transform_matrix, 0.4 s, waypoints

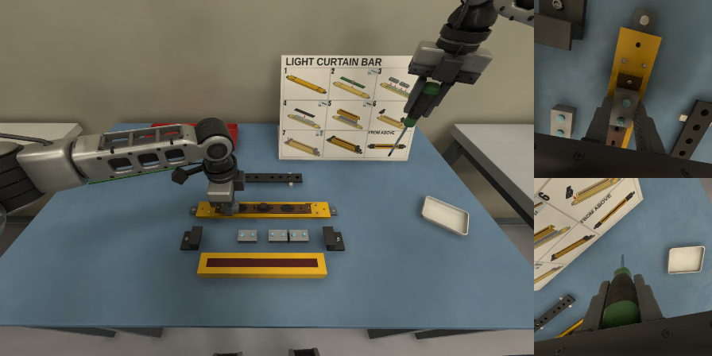R 526 -361 227, 0 0 -100, -48 -88 0, 29. L 417 80 32, 1 0 -100, 100 -5 1, 27. Base. Head -2 49. Camera 118 -3 471, 66 -3 -75, -4 -100 0
right matrix: 0.875 -0.484 -0.003 0.526 -0.484 -0.875 0.003 -0.361 -0.005 -0.001 -1.000 0.227; gripper: 0.029
left matrix: 0.046 0.999 0.006 0.417 0.999 -0.046 0.000 0.080 0.000 0.006 -1.000 0.032; gripper: 0.027
base: 0.000 0.000 0.000
head: -0.042 0.850

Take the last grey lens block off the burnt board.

right matrix: 0.875 -0.484 -0.003 0.525 -0.484 -0.875 0.003 -0.361 -0.004 -0.001 -1.000 0.227; gripper: 0.019
left matrix: 0.044 0.999 0.004 0.411 0.999 -0.044 -0.005 0.080 -0.004 0.004 -1.000 0.048; gripper: 0.000
